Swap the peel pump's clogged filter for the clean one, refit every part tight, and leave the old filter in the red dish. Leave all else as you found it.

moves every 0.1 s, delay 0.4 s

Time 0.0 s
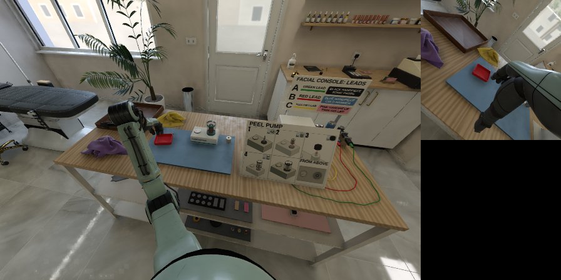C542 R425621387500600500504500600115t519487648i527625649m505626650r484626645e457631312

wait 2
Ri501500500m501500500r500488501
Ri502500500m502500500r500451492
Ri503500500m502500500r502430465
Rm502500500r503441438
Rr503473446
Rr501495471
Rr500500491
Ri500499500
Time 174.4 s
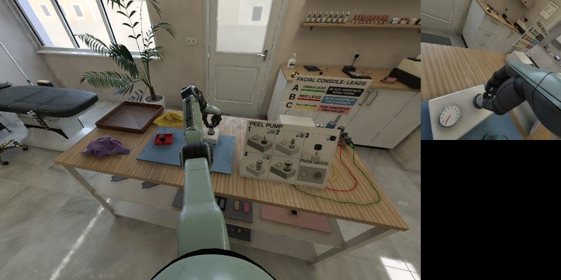C542 R498636443500600501588500547022t521535649i532575650m508576650r487551568e485597341

R500500500500471500500
R500500500500466500500i500502500m500501500r500499502
R500500500500463501500i499501500r500499506
R500500500500462501500i499501500r500497508
R500500500500461501500t499499500r500498508
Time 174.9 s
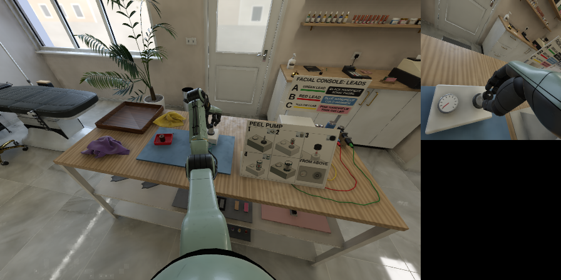C542 R498636442500600500565500576028t520532649i532579650m508580650r487551568e489608337

R500500500500461501500r500499506
R501499500500462501500
R501499500500463502500
R500499500500467502500r500500501
R500499500500472502500
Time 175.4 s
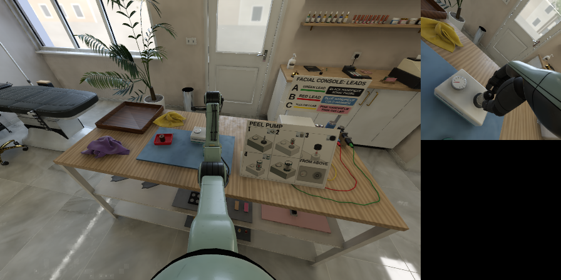C542 R498637442501600499500501600029t520532649i531580650m508580650r487548577e499615334

R500499500500474501500t500501500i500499500
R500499500500480501500t500504500i500495500m500496500
R500499500500489501500t500505500m500495500
R500500499500496501500i500494500
Rt500504500i500499500m501500500
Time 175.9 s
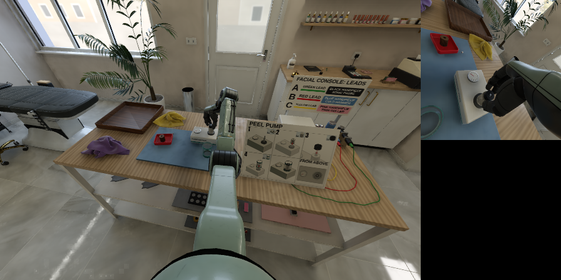C542 R498636442501600500441501581030t520532649i531580650m508580650r487548580e509605338

Rt500503499i499497499m500498499
Rt501508498i499495498m500495498r500500497
Rt501511497i499493498m499493498r500500496
R499500500500507500500t501508498i499494499m500494498
R500500500500516500500r500500497
R500500500500522500500t501509497r500500497
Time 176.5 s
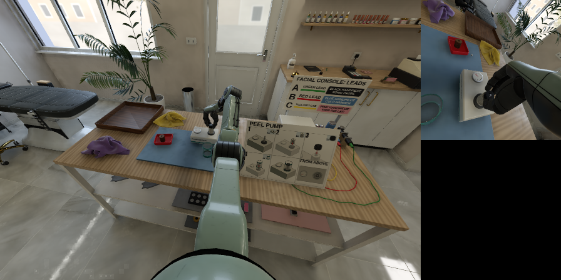C542 R498636442500600500429500571022t520536649i531576650m508578650r487548580e512596341

R500500500500524500500t501511497i499494498r500500497
R500500500500527499500t501513496m500494497r500501497
R500500500500532499500i499493497m499493497r500501497
R500500500500535500500r500501497
R500500500500537500500r500501497
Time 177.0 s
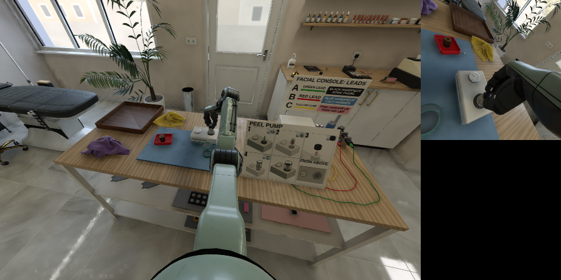C542 R498636442499600500450500586020t519536648i531575650m508576650r487548574e509608337

R501500500499538499500t502513497m500494498
R501499500499538499500
R500500500500538499500r500502499
R500500500500537499500
R501500499500534499500
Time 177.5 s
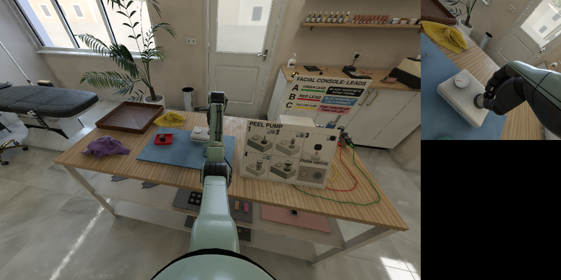C542 R498636442499600500504500600019t519537648i531575650m507576649r487550569e501616334

R501500500500530499500
R501500500499528499500t500512496
R501500499499521499500t500506498i499497499m500498499
R501500499500512499500t500501500i500501500m500501500
R501499499500504500500t500499500
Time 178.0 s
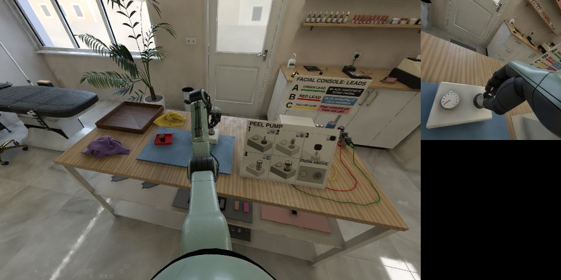C542 R498636442499600501572500570019t520537648i531575650m508575649r487552568e488606338

R501500499500498500500i500501500m500501500
R501500500500490500500i500501500m500501500
R500500500500480500500t500499500i500502500m500502500
R500500500500474500500t500498500i500503500m500503500
R500500500500472500500i500502500
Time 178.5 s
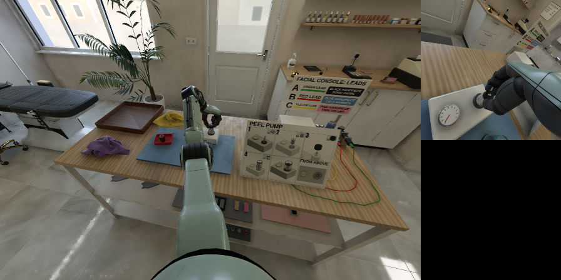C542 R498636442500600500588500548022t520535649i531577650m508576649r487552568e485598340

R500500500500468501500
R500500500500463501500m500501500r500498505
R500500500500461501500t499499500i499501500r500499506
R501500500500461501500r500499506
R501500500500461501500r500499506
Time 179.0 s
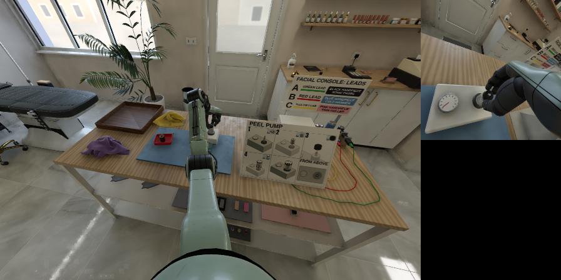C542 R498636442501600500560500580028t520533648i531580650m508579649r487552568e492612335

R500499500501462501500m500501500r500498505
R499499500501463502500r500498504
R500499500500466502500
R500499500500470501500r500500501
R500499500500472501500r500500501
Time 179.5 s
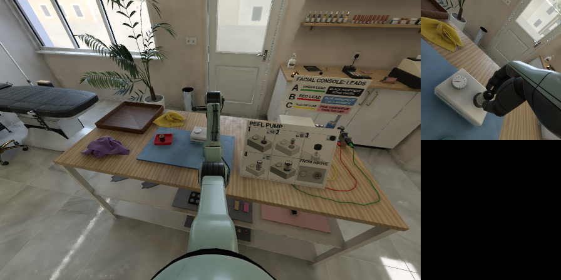C542 R498637442501600499498501600029t520532648i531580650m508580649r487550575e501615334

R500499500500477501500t500503500i500498500m500498500
R500499500500486501500t500504500i500496500m500496500
R500500500500494501500t500504500
Rt500504500i500496500m500496500
Rt500504500i500496500m500501500
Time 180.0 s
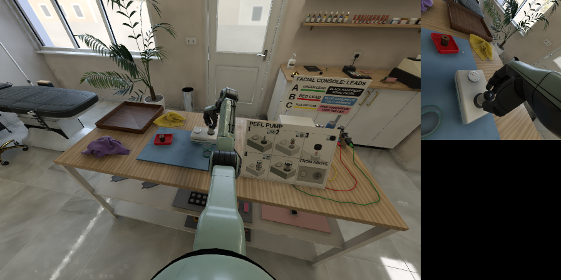C542 R498637442501600500440501580030t520532648i530580650m508581649r487548579e510603339

R500499500500500500500t500501500i500499500m501500500
Rt500507498i500498499m500497499r500500498
R500500500500505500500i499497499r500500496
R499500500500514500500t500508498i499496499
R499500500500521500500t501509498i499496499m500496499r500500496
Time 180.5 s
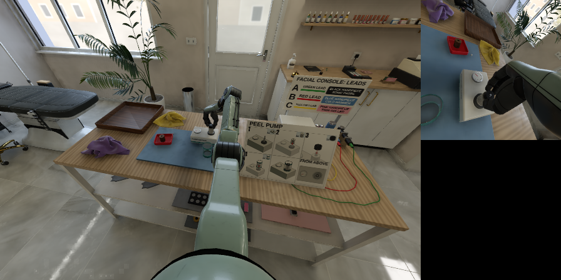C542 R498636442500600500430500571022t520536649i531576650m508578650r487548580e512597341

R500500500500523500500t501509497r500500497
R500500500500526500500t502511497i499495498m500495498r500500497
R500500500500532499500t502512496i499494498r500501497
R500500500500537499500t502513496m500494498r500501497
R500500500500538500500r500501497
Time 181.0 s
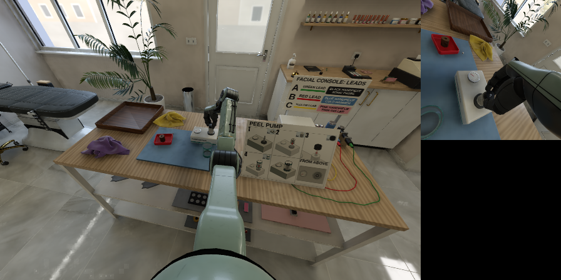C542 R498636442500600500448500585020t519537648i530576650m508577650r487548575e510605338

R500500500500538500500r500501497
R500500500499538499500
R500500500499538499500
R500500500499537499500t501512497r500502499
R501500500499534499500
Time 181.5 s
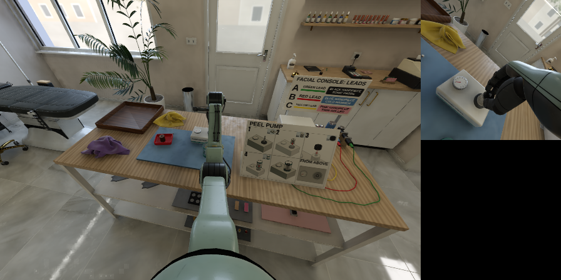C542 R498637442499600501510500600019t520538648i531576649m508577649r487549570e501616334

R501500500499530499500
R501500499500528499500
R501500499500523499500t500506498i500497499m500497499
R501500499499513499500t499500500i499500500m500501500
Ri500501500
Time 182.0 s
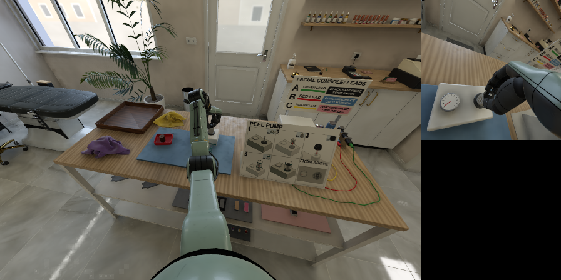C542 R498637442499600500571501571020t520537648i531576649m508577649r487552568e490609336

R501500499500499500500t500499500m500501500
R501500499500491500500i500501500m500501500
R500500500500481500500t500499500i500501500m500502500
R500500500500475500500t500499500i500502500m500502500
R501500500500472501500
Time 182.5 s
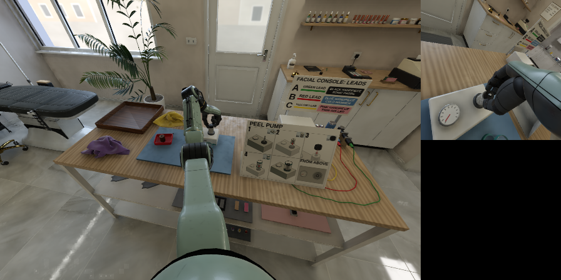C542 R498636442500600500587500549023t520535649i531577650m508577649r487552568e485598340

R500500500500468501500m500501500
R500500500500464501500t500499500r500498504
R500500500500461500500t499498500i500501500m500501500r500499506
R500500500500461501500r500499506
R500500500500461501500r500499506
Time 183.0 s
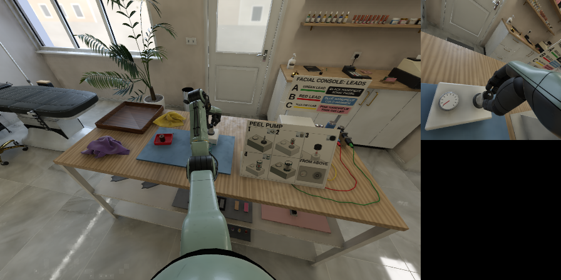C542 R498636442500600500561500579026t520534648i531579650m508579649r487552568e490610336

R501499500500461501500r500498505
R500499500500462502500r500498505
R500499500500466502500r500499503
R500499501501470501500
R500499500500472501500
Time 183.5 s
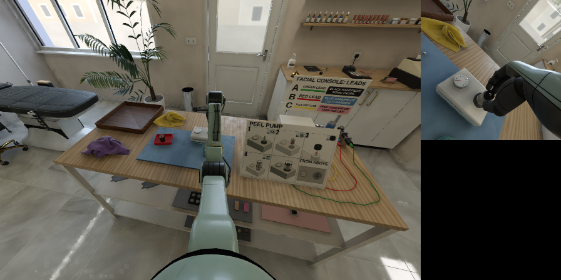C542 R498637442501600499492501600029t519532648i531580650m508580650r487550576e501615334

R500499500500476501500t500502500i500498500m500498500
R500499500500485501500t500504500i500496500m500496500
R500499500500494501500t500504500i500496500m500496500
R499500500500498501500t500504500i500496500m500496500
R500500500t500499500i500495500m500501500
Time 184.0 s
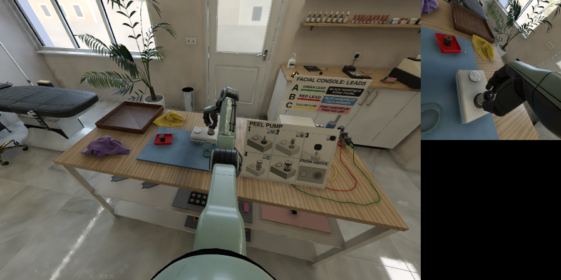C542 R498637442501600500437501578029t519532648i531580650m508580650r487548580e510603339

Ri500495500
Rt500504499i499499499m500497499
R500500499500504500500t501509498i499497499m500495499r500500497
R500500499500513500500t500508499i499498499r500500496
R500500500500521500500t501508499i499496499
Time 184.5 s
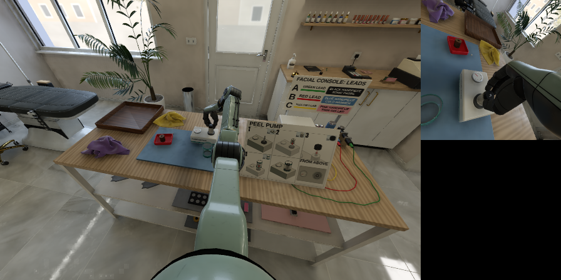C542 R498636443500600500430500571023t520534649i531575650m508578650r487548580e512596341

R500500500500524500500t501509498i499495498m499495498r500500496
R500500500500526500500t501510497i499494498m499494498
R500500500500530500500t501511497i499493498m499493498r500500497
R500500500499534499500t501513496m500493497r500501497
R500500500499537499500t501514496i499493498m500493497r500501497
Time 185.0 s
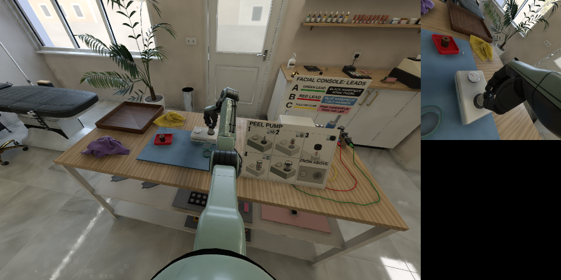C542 R498636442500600500448500585020t519536649i531575650m509577650r487548576e510604338

R500500500500538499500r500501497
R501500500500537499500t501513496r500501497
R501500500500537499500
R501500500500538499500
R501500500500535499500r500502499
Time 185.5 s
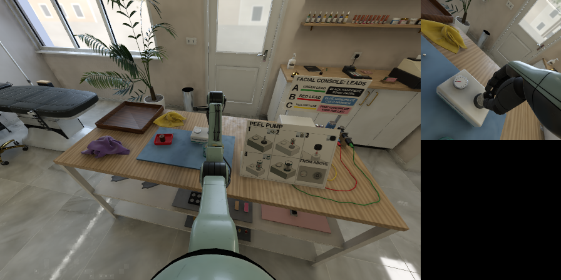C542 R498637442499600500508500600019t520537648i531575650m508576650r487549571e501615334

R501500499499531499500
R501500499499529500500
R501500499500524500500t500508498i499496499m500496499
R501500499500515499500t500502500i500499500m500499500r500499500
Rt500499500i500501500m500501500
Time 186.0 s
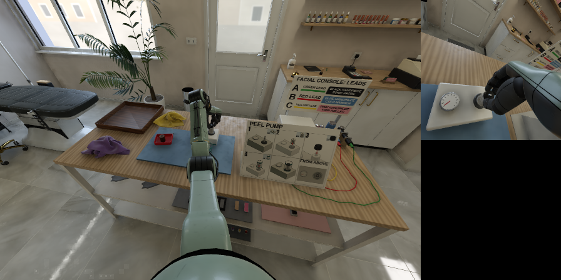C542 R498637443500600500569500572019t520537648i531575650m508576649r487551568e490610336

R501500499499499500500m500501500
R500500499500493500500i500501500m500502500
R500500500500483500500t499500500i500501500m500502500
R500501500500476500500t499498500i500503500m500503500
R500500500500474501500
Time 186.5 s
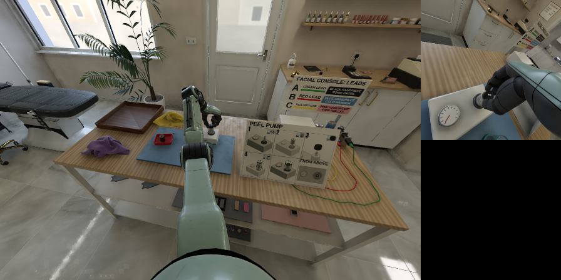C542 R498636442500600500588500548022t521535649i531576650m508576649r487551567e485598340

R500500500500470501500m500501500
R500500500500465500500i500501500m500501500r500498505
R501501500500462500500r500499506
R500500500500461501500t500499500r500500508
R500500500500461502500i499501500r500499507
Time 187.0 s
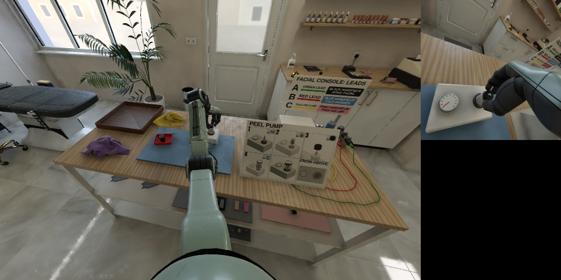C542 R498636442500600500564500577028t520533649i531579650m508580649r487551567e489609337

R500499500500461501500r500499506
R500499500500462501500
R500499500500464502500
R501499500500469502500
R500499500500472501500
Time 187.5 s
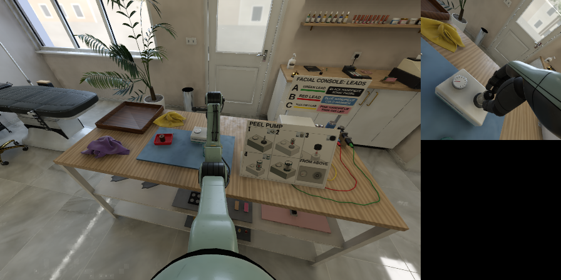C542 R498637442501600500497500600029t520532649i531580650m508580650r487549577e500615334

R500500500500474501500t500501500i500499500m500499500
R500499500500482501500t500505500i500495500m500496500
R500499500500491501500
Rt500505500i500495500m500496500
Rt500499500i500495500m500501500
